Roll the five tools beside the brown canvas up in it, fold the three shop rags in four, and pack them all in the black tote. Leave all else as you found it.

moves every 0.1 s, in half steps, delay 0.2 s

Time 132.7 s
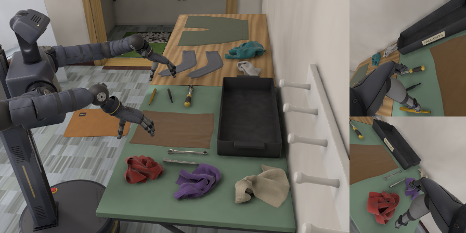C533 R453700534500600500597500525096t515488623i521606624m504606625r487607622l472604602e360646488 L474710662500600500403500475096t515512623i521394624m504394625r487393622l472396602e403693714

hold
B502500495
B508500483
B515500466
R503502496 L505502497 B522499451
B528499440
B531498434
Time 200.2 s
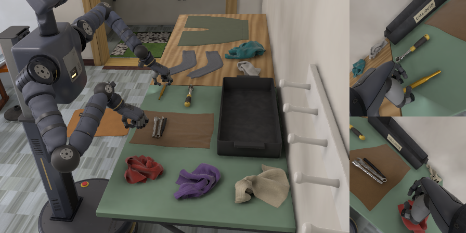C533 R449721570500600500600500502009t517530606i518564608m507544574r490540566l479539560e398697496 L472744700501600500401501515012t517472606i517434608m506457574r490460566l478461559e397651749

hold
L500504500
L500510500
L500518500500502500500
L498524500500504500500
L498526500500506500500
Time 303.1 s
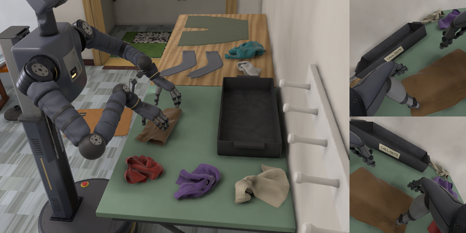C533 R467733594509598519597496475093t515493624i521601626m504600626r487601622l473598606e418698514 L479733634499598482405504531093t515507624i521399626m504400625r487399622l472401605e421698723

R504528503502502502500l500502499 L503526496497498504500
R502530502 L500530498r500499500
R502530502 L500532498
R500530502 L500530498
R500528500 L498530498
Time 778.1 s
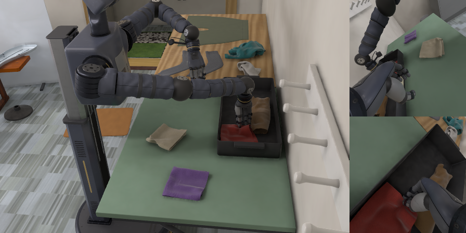C533 R562744603498594466506534594000t515540625i522552626m504551626r487547622l472549609e497670561 L512709646500600500489500599040t515480624i521426625m504426626r487425622l472423609e468648735

R501498504502500500500r500501500
R502496509504500499500t501509497i499494498m500499499r500503500l500502500
R501496515508500500500t500496499i499506500m500508499r500512500l499511501
R501496515508500500500t500499499i499503499m500504499r500508500l501506500
R499496512508500500500t500491500i499506498m500511500r500511500l500513500
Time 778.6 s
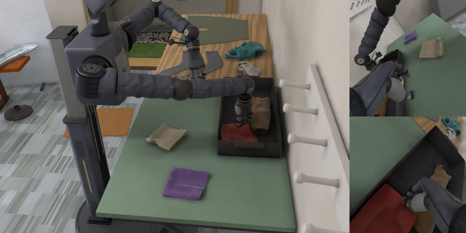C533 R562744605498595469506531595000t515539625i521552626m504552625r487551622l472553609e497671562 L512709647500600500489500599040t515480624i521426625m504426626r487425622l472423609e468648735

R500494510510500500500t500496500i500506498m500502500r500503500l501504499
R500492508510500500500t500490500i500512500m500509500r500509500l500509500
R500490508511500498500t500497500i501506501m500503500r500504500l500503500
R501490506509502498500t500490500i500511500m500511500r500510500l500510500
R499492504506502499500t500497500i500504500m500504500r500504500l500504500
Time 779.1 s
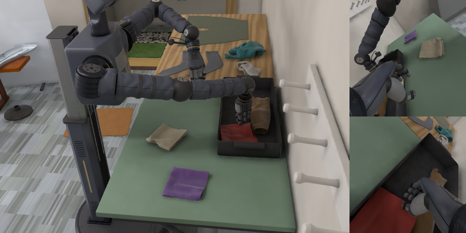C533 R562742608499597478506522597019t515530624i521564625m504564625r487564622l472566609e498671559 L512709647500600500489500599040t515480624i521426625m504426626r487425622l472423609e468648735

R500494502506502501500t500493500i500507500m500507500r500507500l500508500
R500494502506502501500
Rr500504500
Rl500501500
hold
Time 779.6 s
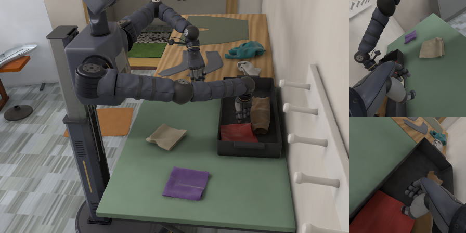C533 R562740609498598483508517598035t515522624i521572625m504572625r487572622l472575609e498671556 L512709647500600500489500599040t515480624i521426625m504426626r487425622l472423609e468648735

hold
R498472498502502498500 L490502481500504500500
R496444497504504499500 L477504462500510500500
R494420491507506497500 L466506446500516500500
R490412488506506499500e505450436 L460510438502518500500
R489422485508508500500 L460510436500520500500
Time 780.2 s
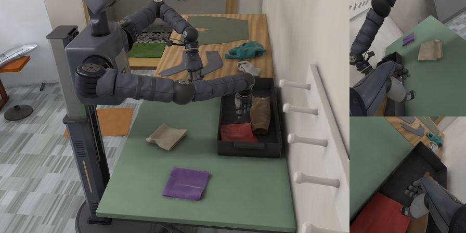C533 R561730608499599485511515598036t515522624i521572625m504572625r487573622l472575609e499667546 L507710640500600500496500600040t515480624i521426625m504426626r487425622l472423609e473647733

R487442483508508500500t500499500i500501500m500501500 L463510441500518500500e555490464
R485458474506508499500 L466510446500516500500e553484462
R482466461504506499500t500498500i500501500r500501500l500501500 L468510446500514500500
R479472446502506500500 L468510446500514500500
R476474438504508501500i500501500m500501500r500501500l500501500 L468512448500514500500
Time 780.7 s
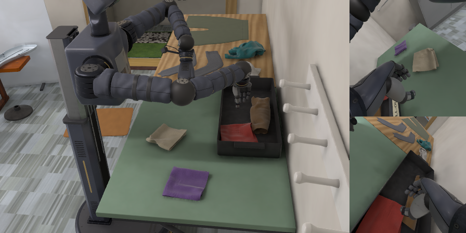C533 R558715604499600491517509598037t515521624i521573625m504573625r487573622l472575609e499659533 L499712626500600501511499599040t515480624i521426625m504426626r487425622l472423609e485645725

R473476427504508499500r500501500l500501500 L470512449502512500500
R470478418504506499500t501499500i500501500m500501500r500501500l500501500 L470510451502512500500
R468480409504506501500e459484416 L471510451500514500500
R465482403502506500500t500499500i500501500m500501500r500501500l500501500 L473512453500514498500
R464484400502506500500t500499500 L474512458500514498500
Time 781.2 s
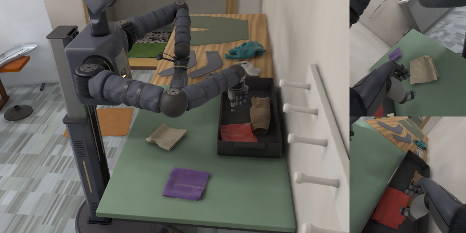C533 R551709584500600495523505597040t515520624i521574625m504574625r487575622l472577609e492656512 L490715612500600502523498597040t515480624i521426625m504426626r487425622l472423609e499644711

R464486400504508501500t500499500i500501500m500501500r500501500l500502500 L474512460500514500500e532500443
R462488398504508501500t500499500r500501500l500501500 L476512460500512500500
R462490398502506500500t500498500i500501500m500501500r500502500l500501500 L478510461500512500500
R461492402502506500500i500501500e429496440 L479512465500514500500
R463494406504506501500i500501500m500501500l500501500e426498445 L480512469500514500500
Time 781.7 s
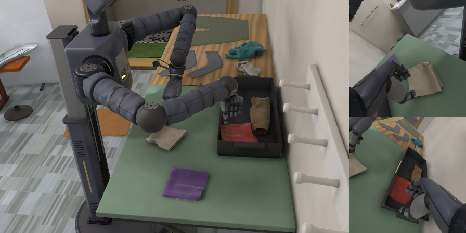C533 R541705557500600498530502595042t515518624i521575625m504575625r487576622l472578609e475654489 L484719600501600503535497594040t515480624i521426625m504426626r487425622l472423609e509645696

R463494413504508501500e432498455 L483512472500512500500
R462494418502508500500i500501500m500501500l500501500 L485512472500510498500
R462494420500510500500 L485512474502506500500
R461496422500510500500t500499500r500501500 L485512474502504500500
R461496422500510500500 L485512476500504500500
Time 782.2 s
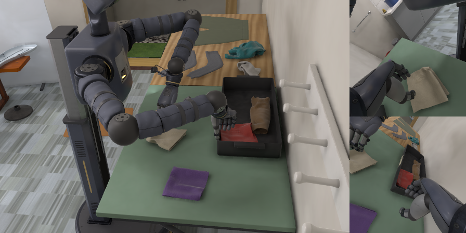C533 R531703533501600500537499593045t515517624i521577625m504577625r487577622l472579610e456654475 L479722592502600503545496589040t515480624i521426625m504426626r487425622l472423609e514647683

R459496424500512502500m500501500l500501500 L487512477498504500500
R458496426500512502500 L488512477500504500500
R456498425500510500500i500501500 L487512477500504498500
R455498425500510500500 L486512479500504498500
R455496425500510502500t500499500 L488512479500504500500
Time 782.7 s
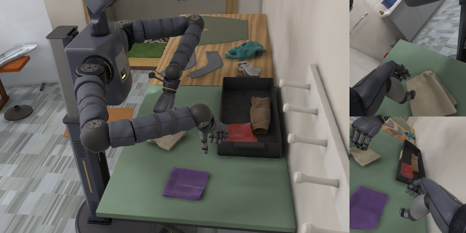C533 R520702512501600500546499589046t515516624i521577625m504578625r487578622l472580610e437654468 L475725585502600504549496587040t515480624i521426625m504426626r487425622l472423609e516650674

R455496425500512502500 L488514481
R455498425498512500500r500501500l500501500 L490514481500504500500
R452498427500510500500 L491514484500504500500
R450498426500510500500 L489512483500504500500
R448498426500512500500 L491512484500504500500
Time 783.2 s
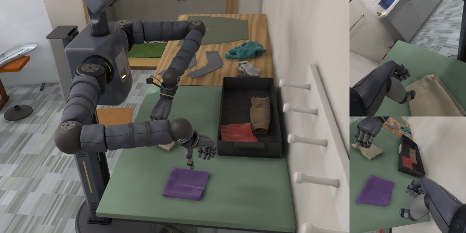C533 R508702492501600500555499583047t515516624i521578625m504578625r487579622l472581610e420652466 L472729580502600504552495585040t515480624i521426625m504426626r487425622l472423609e517654666

R448498428500512502500t500499500i500501500m500501500 L493512486
R448500428500510502500 L494514489500504500500
R449500430500510500500 L496514491e500502482
R450498434500510500500 L495512493500504498500e500498482
R455500441500508500500r500501500l500501500e468504506 L497510493e499502487
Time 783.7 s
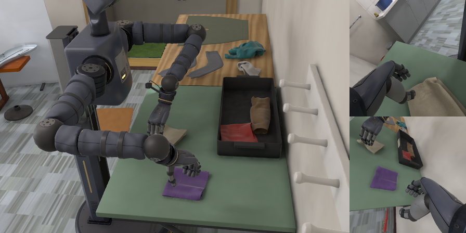C533 R493701471501600500563499577049t515515624i521579625m504579625r487579622l472581610e405650467 L470733576502600504555495584040t515480624i521426625m504426626r487425622l472423609e517657660

R465500454500506502500 L499508496500502500500e499506494
R474498466498506502500 L500506498e498510498
R485500483 L500504500500502500500e500506500
Le500498498
R500500500500500500500
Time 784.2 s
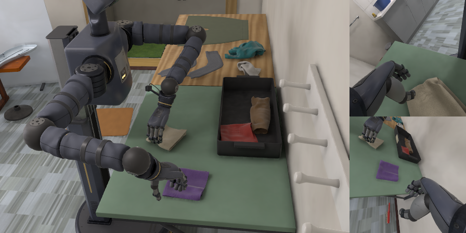C533 R484701458500600500569500573049t515515624i521579625m504579625r487580622l472582610e397650468 L469735574503600505556495582040t515480624i521426625m504426626r487425622l472423609e517657657

hold
L500502500
L498516500
L496530499
L496538499
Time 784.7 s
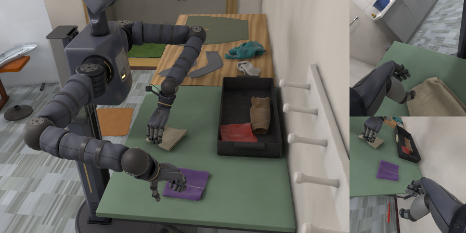C533 R483701458500600500569500573049t515515624i521579625m504579625r487580622l472582610e397650469 L469735574503600505557494582040t515480624i521426625m504426626r487425622l472423609e517657657

L498538498498502500500
L496538497
L496534497e494536499
L498522500e495528503
Le497514504
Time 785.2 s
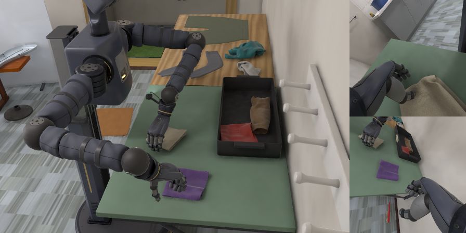C533 R483701458500600500569500573049t515515624i521579625m504579625r487580622l472582610e397650469 L468746574503600504558495582040t515480624i521426625m504426626r487425622l472423609e516666655

hold
hold
L500500502t500498500i500501500m500501499r500506500l500506500
L502502502t501494499i500503500m500503499
L503504505t500499500i499500500m500501500
L503502505t500496500i500502500m500501500r500502500l500502500
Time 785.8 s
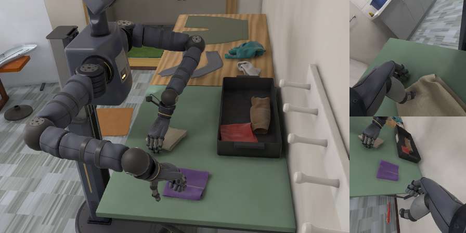C533 R483701458500600500569500573049t515515624i521579625m504579625r487580622l472582610e397650469 L468747574503600504558495582039t515480624i521426625m504426625r488427622l472424609e515668656

L503502505t500493499i500504500m500502500l500502500
L503502505t501492498i500505499m500503499r500501500
L503502507t501494499i500504500m500503500r500502500l500502500
L503502505t500495500i500503500m500503500r500503500l500502500
L503500505t500498500i500502500
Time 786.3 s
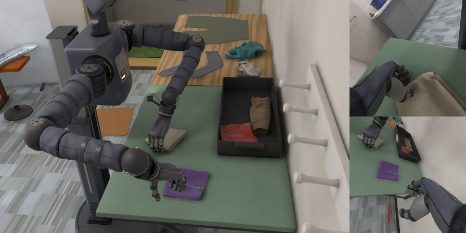C533 R483701458500600500569500573049t515515624i521579625m504579625r487580622l472582610e397650469 L469748575503600504558495582027t515472623i521430625m504429625r488432622l472430609e516668657

L505500505t500496499i500504499m500503499r500503500l500503500
L503500505t500497500m500503500r500503500l501503500
L503500505t500498500i500503500
L503500505t499504502i500500501m500501501r500504500l500504500
L503500505t499502502i500501501m500504501r500504500l500504500
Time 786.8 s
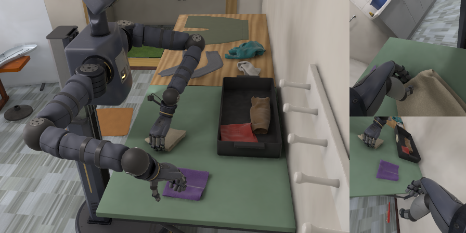C533 R483701458500600500569500573049t515515624i521579625m504579625r487580622l472582610e397650469 L470748576503600504557495582017t516466622i521435624m504434624r488436622l472434609e516668659

L503500505t499501502i500504501r500505500l500505500
L503500505t500498501m500505500
L503502505t500497501i500505500m500506500r500506500l500506500
L503504505t500496500i500506500m500506500r500506500l500506500
L503506505t500496500i500506500m500506500r500506499l500506500
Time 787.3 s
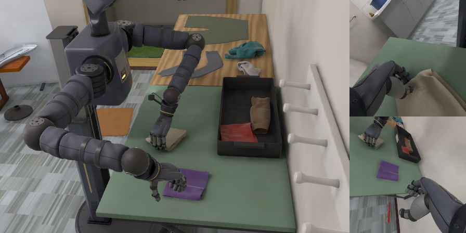C533 R483701458500600500569500573049t515515624i521579625m504579625r487580622l472582610e397650469 L471748577503600504558495582010t515464624i521439626m504439626r488443622l472440609e516667660

Lt500495500i500507500m500506500r500506499l500506500
Lt500494500i500508499m500506500r500506500l500506500
Lt500499499i500509498m500507499
Li500504498m500508498
Lt500490497i499507498m500504498
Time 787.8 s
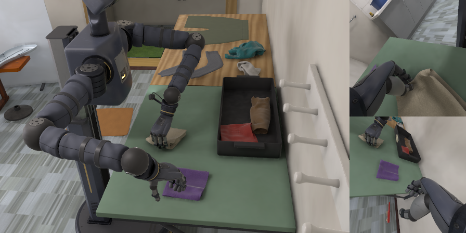C533 R483701458500600500569500573049t515515624i521579625m504579625r487580622l472582610e397650469 L471747577503600504558495582003t515463626i521444627m504446627r487451622l472449610e516667661

Lt501484496i499508497m501503497
Lt501482496i499510497
Lt501483495
Lm500505498
hold
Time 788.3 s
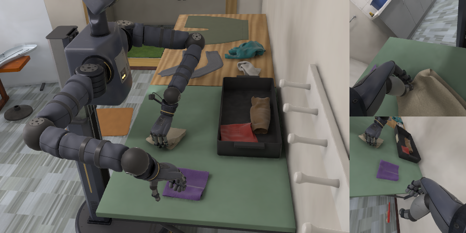C533 R483701458500600500569500573049t515515624i521579625m504579625r487580622l472582610e397650469 L471747578503600504558495582001t515463626i521446627m504447626r487453622l472452610e516667661

L502498500
L505488507502502498500
L509476514505502497500
L514458519507500497500
L517442524507500497500
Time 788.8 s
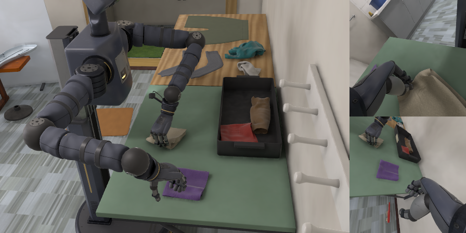C533 R484702458500600500569500573049t515515624i521579625m504579625r487580622l472582610e397650469 L472746579504600505558493581000t515462625i521448626m504448626r487453622l472452610e516666661

L520438531504500499500
L524438534502498500500
L524438532500496502500e498456551
L524438532498494502500e491458551
L524438532498494502500e488460555
